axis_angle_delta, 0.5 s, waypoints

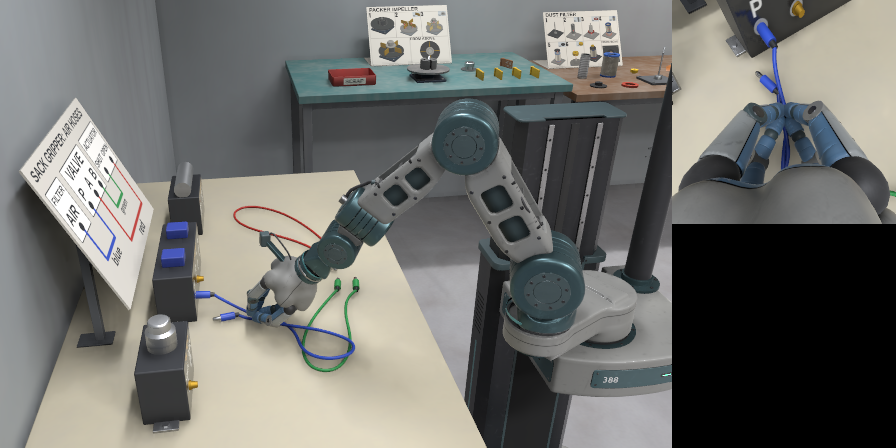R -99 -609 26, -38 -57 -73, -30 82 -49, 4, tips 0 -10 161, 11 0 160, 0 14 158, -11 0 159. Base. Camera 971 -611 747, -88 13 -45, 15 99 0

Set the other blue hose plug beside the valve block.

position: 2.1 5.1 -0.2; rotation: 0.96 -0.27 -0.11 0.8; gripper: 0.0; thumb: 0.0 0.6 -0.4; index: -0.8 0.0 -0.4; middle: 0.0 -0.2 -0.2; ring: 0.5 0.0 -0.4
base: 0.0 0.0 0.0
